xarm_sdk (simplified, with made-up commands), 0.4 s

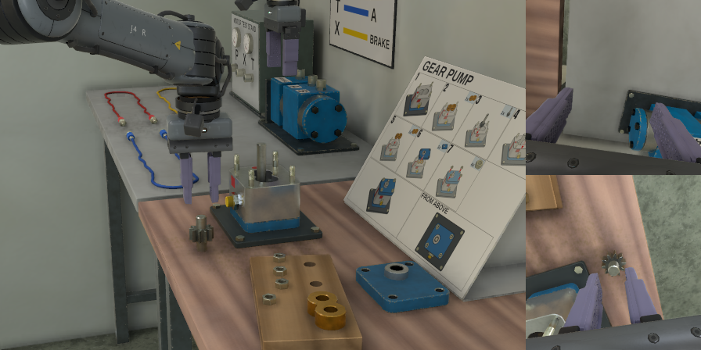R 214 -119 95, 0 0 -100, -99 12 0, 30. L 479 282 215, 0 0 -100, 0 100 0, 94. Base. Camera -37 -1259 500, 28 91 -31, 96 -29 0
right.set_servo_cartesian([213.9, -118.7, 95.3, 179.8, -0.2, -96.8])
right.set_gripper_position(271)
left.set_servo_cartesian([479.0, 282.1, 214.6, -180.0, 0.0, 180.0])
left.set_gripper_position(850)
base.move(0.0, 0.0, 0.0)

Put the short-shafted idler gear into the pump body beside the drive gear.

right.set_servo_cartesian([213.3, -118.8, 88.0, 180.0, -0.2, -97.1])
left.set_servo_cartesian([479.0, 282.2, 214.7, -180.0, 0.0, 180.0])
base.move(-0.2, -0.2, 0.0)
